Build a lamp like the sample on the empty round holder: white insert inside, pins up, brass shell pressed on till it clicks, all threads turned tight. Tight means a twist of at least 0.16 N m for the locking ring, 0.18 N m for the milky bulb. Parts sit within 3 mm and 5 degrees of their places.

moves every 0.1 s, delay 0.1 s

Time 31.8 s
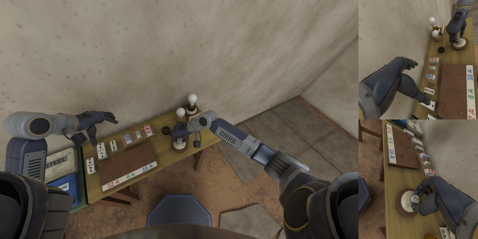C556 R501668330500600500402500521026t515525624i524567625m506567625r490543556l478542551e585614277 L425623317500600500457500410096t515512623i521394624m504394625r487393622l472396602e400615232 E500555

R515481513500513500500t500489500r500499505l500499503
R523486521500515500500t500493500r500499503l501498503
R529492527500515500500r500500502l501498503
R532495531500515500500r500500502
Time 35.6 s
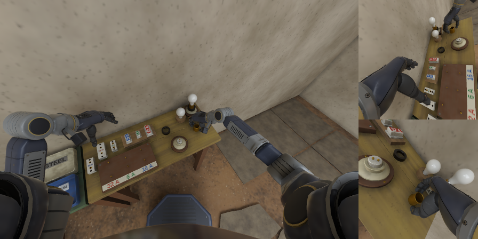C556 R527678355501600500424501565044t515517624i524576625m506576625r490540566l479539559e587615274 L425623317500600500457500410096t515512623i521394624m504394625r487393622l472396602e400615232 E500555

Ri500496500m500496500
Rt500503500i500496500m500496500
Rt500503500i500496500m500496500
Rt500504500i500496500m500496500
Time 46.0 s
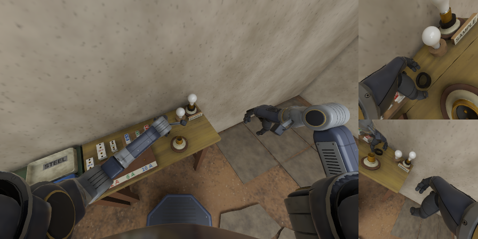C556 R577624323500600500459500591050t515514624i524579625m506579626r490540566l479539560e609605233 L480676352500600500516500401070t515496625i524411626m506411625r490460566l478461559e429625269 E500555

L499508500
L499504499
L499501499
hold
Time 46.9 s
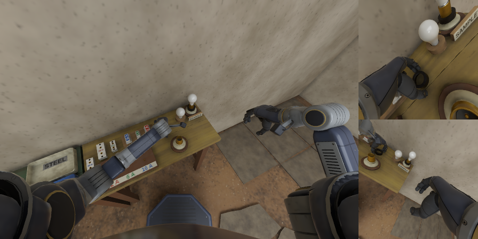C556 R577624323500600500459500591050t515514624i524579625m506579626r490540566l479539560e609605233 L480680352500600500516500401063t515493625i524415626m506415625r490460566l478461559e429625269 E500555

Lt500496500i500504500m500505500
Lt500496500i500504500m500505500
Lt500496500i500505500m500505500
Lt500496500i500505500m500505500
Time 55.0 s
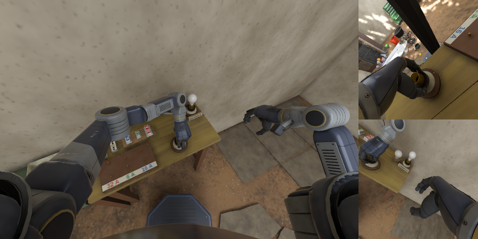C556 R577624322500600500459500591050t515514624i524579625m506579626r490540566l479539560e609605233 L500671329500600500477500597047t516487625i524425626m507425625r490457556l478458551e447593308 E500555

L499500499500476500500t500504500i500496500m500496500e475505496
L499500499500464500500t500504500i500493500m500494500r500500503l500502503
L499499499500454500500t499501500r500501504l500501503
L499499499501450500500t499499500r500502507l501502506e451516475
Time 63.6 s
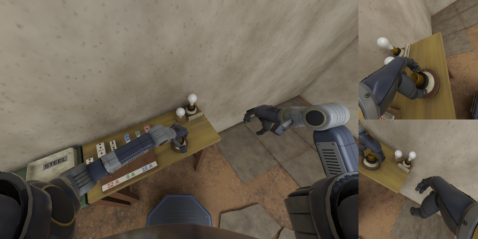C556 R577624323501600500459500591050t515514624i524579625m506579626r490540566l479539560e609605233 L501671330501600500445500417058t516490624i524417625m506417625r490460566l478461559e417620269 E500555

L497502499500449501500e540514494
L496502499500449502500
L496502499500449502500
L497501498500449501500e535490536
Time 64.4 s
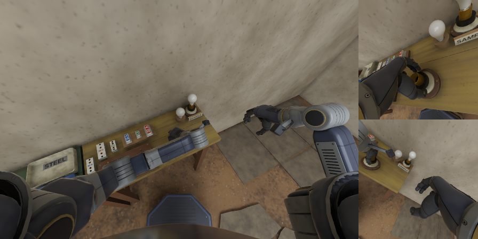C556 R577624323500600500459500591050t515514624i524579625m506579626r490540566l479539560e609605233 L500671330500600501577501437058t516490624i524417625m506417625r490460566l478461559e449623277 E500555

L499499498499492500500
hold
hold
L499500498500500500500t499498500i500502500m500502500
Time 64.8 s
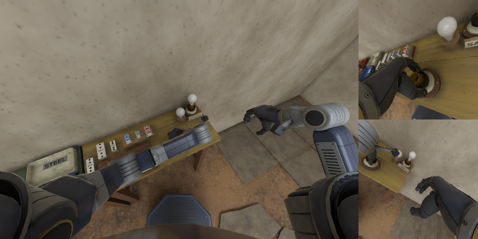C556 R577624323500600500459500591050t515514624i524579625m506579626r490540566l479539560e609605233 L500671330500600500585500447058t516490624i524417625m506417625r490460566l478461559e453622279 E500555

L499500499t499495500i500505500m500505500
Li500505500
Lt500495500i500505500m500505500
Lt500501500i500505500m500505500
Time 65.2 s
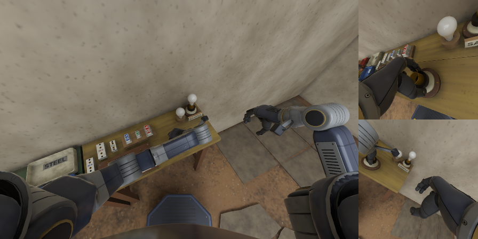C556 R577624323500600500459500591050t515514624i524579625m506579626r490540566l479539560e609605233 L500671330500600500585500447050t515487624i524421625m506421625r490460566l478461559e453622279 E500555

L499499499500502500500i500505500m500505500
L499499499500512500500t500499500i500501500m500501500
L499500499500524500500t501492499i500502499m500502499r500500499e480506492
L500500499500537500500t501485498i499506499m500505498r500500497l501500498
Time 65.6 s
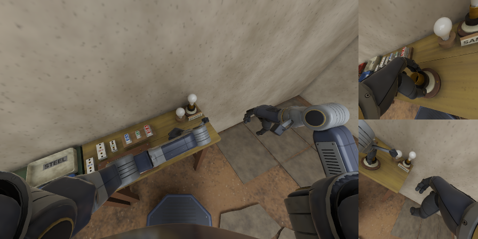C556 R577624323500600500459500591050t515514624i524579625m506579626r490540566l479539560e609605233 L499671330500600500577500437048t515488624i524424625m506424625r490460566l478461559e452622278 E500555

L500500499500546500500t501482498i499509499m500508498
L500500499500550499500r500500497l501499497e464511467
L500500499500551500500t500482497i499510498m500509498r500500497
L501500499500551500500l500500498e472504471
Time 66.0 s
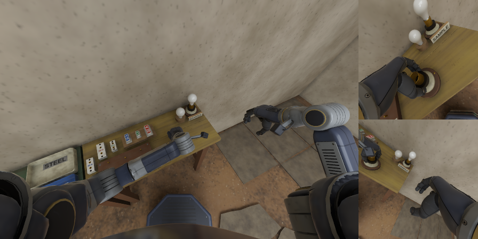C556 R577623323500600500459500591050t515514624i524579625m506579626r490540566l479539560e609605233 L500671330500600499518500402045t515485624i524424625m506425625r490460562l479460556e437627268 E500555

L501500499500550500500t500483497i499511498r500500497l500500498e469496488
L501499498500550499500l500500498
L500499498500549499500e458474530
L500500498500545500500t503483498i499510499r500499497l500499498
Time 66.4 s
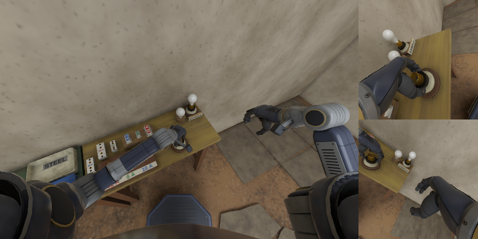C556 R577624323500600500459500591050t515514624i524579625m506579626r490540566l479539560e609605233 L501671330499600500445500417045t513485624i524425625m506425625r490460559l479460554e423625263 E500555

L500500497499542500500
L500500497499541500500
L500500498499540500500r499499499l500499499
L499500498499540500500
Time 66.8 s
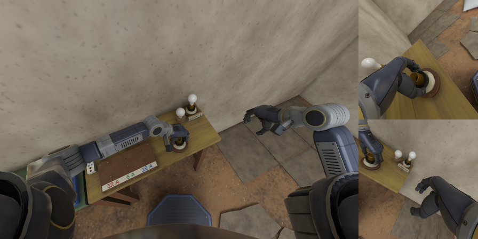C556 R577624322501600500459500591050t515514624i524579625m506579626r490540566l479539560e609605232 L500671330499600501406499467045t514485624i523425626m506425625r490459557l478459552e410609282 E500555

L499500497499544500500
L499500497499547500500r500498499l500500499
L499500497498549500500
L499500497499551500500
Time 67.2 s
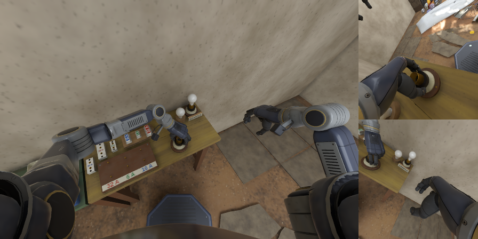C556 R577624322500600500459500591050t515514624i524579625m506579626r490540566l479539560e609605232 L500671330499600501406499533045t514485625i523425626m506425625r490457556l478458551e417602294 E500555

L499500497499551500500e549483528
L498500497499550500500
L498499497500543500500t503482497
L499499497500533500500
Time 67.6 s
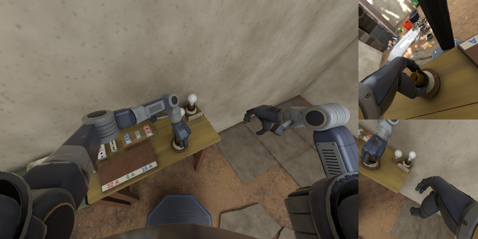C556 R577624322500600500459500591050t515514624i524579625m506579626r490540566l479539560e609605232 L500671329500600500455500589045t514486625i523425626m506426625r490457556l478459551e437595305 E500555

L498499498500520500500
L498499498
hold
hold
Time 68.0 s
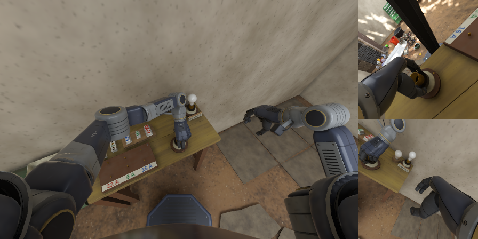C556 R577624322500600500459500591050t515514624i524579625m506579626r490540566l479539560e609605232 L500671329500600500478500598045t515486625i523426626m506426625r490457556l478459551e447593307 E500555

Lt501483498i500507499m500505499
Lt500493499i500503499m500502499
Lt500501500i500499500m500499500
L498500498500498500500t500502500i500498500m500498500
L499500499500488500500t501503500i500497500m500497500e489500499
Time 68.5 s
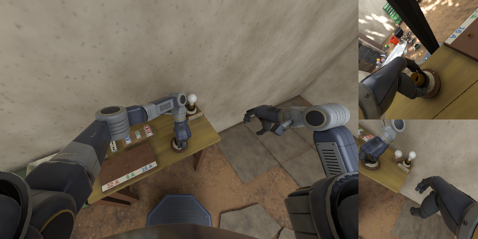C556 R577624322500600500459500591050t515514624i524579625m506579626r490540566l479539560e609605232 L500671329500600500478500598047t515487624i524425625m506426625r490457556l478459551e447593307 E500555

L499500499501475500500t501503500i500496500m500496500
L499500499501463500500t501504500i500493500m500493500r500502504l500501503
L500499499500454499500t500501500m500494500r500501503e452515482
L500499500500450499500t500499500r500502507l501502506
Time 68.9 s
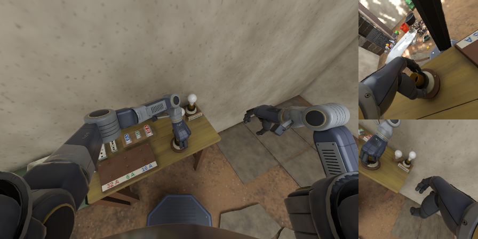C556 R577624322500600500459500591050t515514624i524579625m506579626r490540566l479539560e609605232 L500672329499600500446499584056t515491625i524420626m506421625r490457556l478459551e436596305 E500555

L500499500501450500500r500500504
L500499500501451500500r500500504l500500503e462512472
L500499500500453500500r500500502l500500502
L499499500500457499500r500500502
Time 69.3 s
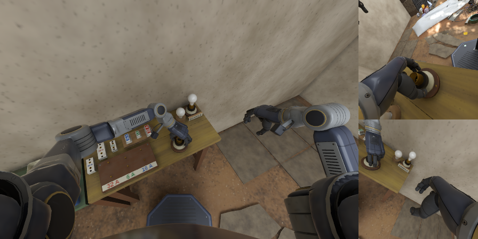C556 R577623322500600500459500591050t515514624i524579625m506579626r490540566l479539560e609605233 L501671329499600500403499523058t515490625i524417626m506417625r490458563l478461557e417602294 E500555

L500500499501460499500
L500500499500462500500r500501501l501500501
L500500499500462500500r500501501l501500501
L500500499500460500500
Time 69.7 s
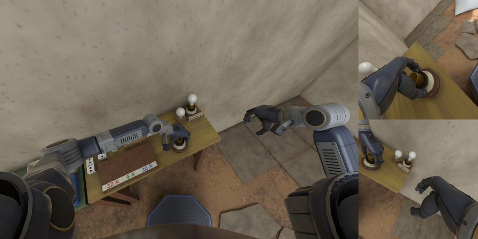C556 R577624323500600500459500591050t515514624i524579625m506579626r490540566l479539560e609605233 L501671330499600500408499462058t515490625i524417626m506417625r490459565l478461559e409607284 E500555

L499499500501457500500r500501501
L498499501501454501500
L498500501500451501500
L497501500500449501500e543518486
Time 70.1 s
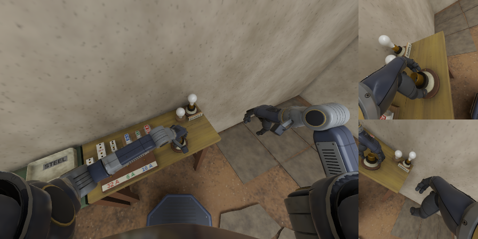C556 R577623323500600500459500591050t515514624i524579625m506579626r490540566l479539560e609605233 L501671330501600500449500414058t515490625i524417626m506417625r490460566l479461559e420623266 E500555

L496502498500449502500
L497502498500449502500e533498526
L497502499500449501500
L498500499500449501500
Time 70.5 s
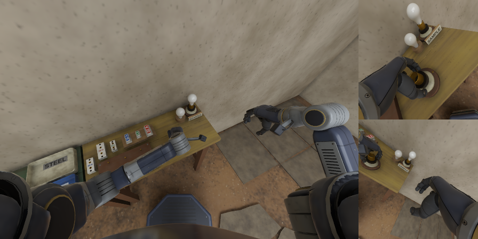C556 R577624323500600500459500591050t515514624i524579625m506579626r490540566l479539560e609605233 L500671330500600500514499401058t515490625i524417626m506417625r490460566l479461559e436627267 E500555

L499499497500454501500
L499499497500463501500e530488522
L499499497499476501500
L499499498499490500500
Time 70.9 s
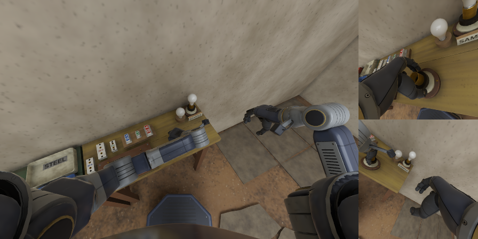C556 R577624323500600500459500591050t515514624i524579625m506579626r490540566l479539560e609605233 L499671330500600501580501440058t515490625i524417626m506417625r490460566l479461559e451623278 E500555

hold
hold
hold
Lt500495500i500505500m500505500
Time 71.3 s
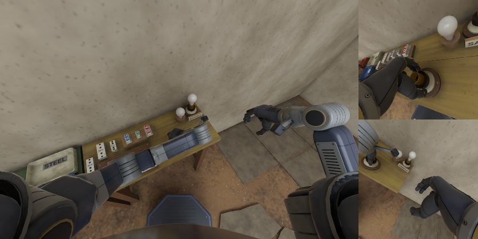C556 R577623323501600500459500591050t515514624i524579625m506579626r490540566l479539560e609605233 L499671330500600500585500447058t515490625i524417626m506417625r490460566l479461559e453622280 E500555

hold
Li500505500m500505500
Lt500496500i500505500m500505500
Lt500501500i500505500m500505500
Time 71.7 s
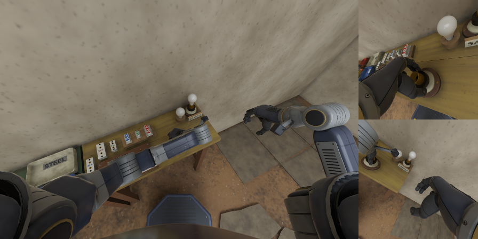C556 R577624323500600500459500591050t515514624i524579625m506579626r490540566l479539560e609605233 L499671330500600500585500447050t515487625i524422626m506422625r490460566l479461559e453622280 E500555

L499500500500502500500i500501500m500505500
L499500500500512500500t500496500i500502500m500501500
L500500499500524500500t500487498i500504499m500502499r500499498l500500498
L500500499500537500500t501481497i499508498m500505498r500500497
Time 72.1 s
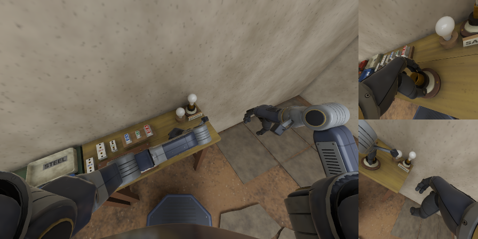C556 R577623323500600500459500591050t515514624i524579625m506579626r490540566l479539560e609605233 L499671330500600500580500440048t515488625i524424626m506425625r490460566l479461559e451622279 E500555

L500500500500546500500t501482497m500507498r500500497l501500497e464511474
L500500500500550499500t501482497i499510499m500509498r500500497
L500500499500551499500i499510499r500500497l501499498e467508466
L500499499500550500500r500500497l500500498
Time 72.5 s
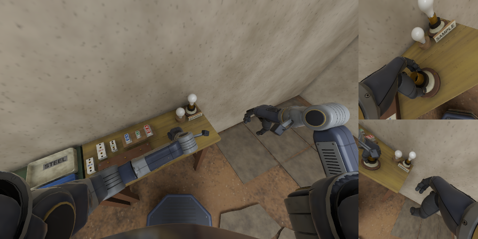C556 R577624323500600500459500591050t515514624i524579625m506579626r490540566l479539560e609605233 L500672330500600499527499404045t515485624i524424625m506425625r490460563l479461556e437627268 E500555

L501499499500550500500r500500497l500500498e468496489
L501500499500550499500
L501500498500549499500r500499497l500499498e457473531
L500500498500546500500
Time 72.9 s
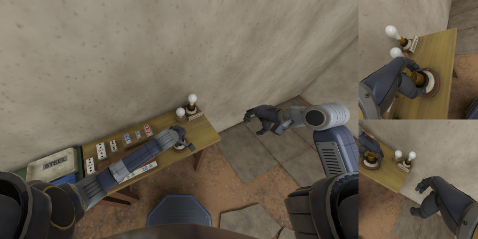C556 R577623323500600500459500591050t515514624i524579625m506579626r490540566l479539560e609605233 L500671330499600500453499412045t515485624i524425626m506425625r490460559l479460554e423625263 E500555

L500500498499542500500
L500500497499540500500r499499499l500499498
L499500497499540500500
L499500498499541500500
